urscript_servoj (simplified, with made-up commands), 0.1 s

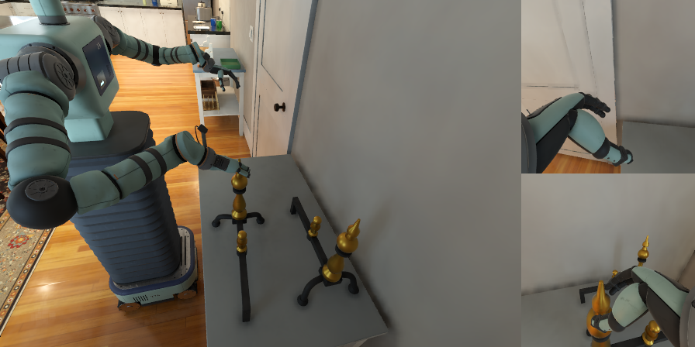R joints 12 70 -31 124 33 -60 134, 450 -290 1077, 42 52 -74, 78 -63 0, 47, tips 9 11 104, 17 70 106, 3 70 106. L joints 32 58 -31 121 55 -79 124, 501 201 1158, 32 -56 -76, -87 -50 0, 69, tips 13 1 104, 18 -81 106, 3 -80 106. Torso joints 424. Base. Camera 350 -865 1552, 22 73 -64, 97 -24 6
right: servoj([0.2013, 1.2149, -0.5462, 2.1681, 0.5840, -1.0455, 2.3376])
right: rq_move(108)
right: set_thumb([0.009, 0.011, 0.104])
right: set_index([0.017, 0.070, 0.106])
right: set_middle([0.003, 0.070, 0.106])
left: servoj([0.5617, 1.0080, -0.5478, 2.1192, 0.9563, -1.3739, 2.1602])
left: rq_move(35)
left: set_thumb([0.013, 0.001, 0.104])
left: set_index([0.018, -0.081, 0.106])
left: set_middle([0.003, -0.080, 0.106])
set_torso([0.424])
set_base([0.000, 0.000, 0.0000])

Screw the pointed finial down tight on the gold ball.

right: servoj([0.1311, 1.2809, -0.5049, 2.1842, 0.5688, -0.9730, 2.3369])
right: rq_move(58)
right: set_thumb([0.011, 0.002, 0.104])
right: set_index([0.018, 0.077, 0.105])
right: set_middle([0.003, 0.078, 0.106])
left: servoj([0.5612, 1.0084, -0.5476, 2.1213, 0.9560, -1.3753, 2.1617])
left: set_thumb([0.013, 0.002, 0.104])
left: set_middle([0.003, -0.081, 0.106])
set_base([0.000, 0.000, 0.0003])
